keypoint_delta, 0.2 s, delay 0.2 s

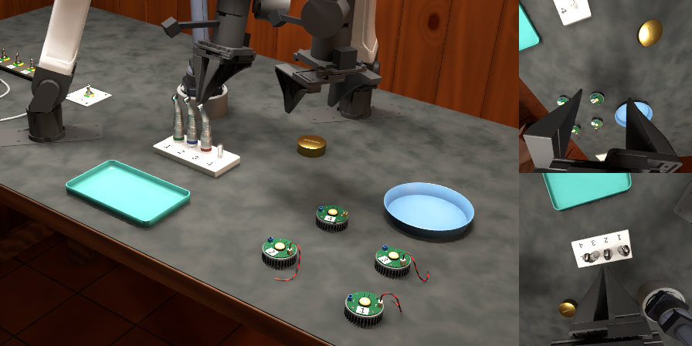R -80 534 1193, -15 97 -21, -80 0 60, 7. L 97 488 1077, -1 100 -5, 89 4 45, 75. Camera 644, 2 50 87, 100 -4 0

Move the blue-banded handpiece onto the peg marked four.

R502500500503500498496500503 L500500500
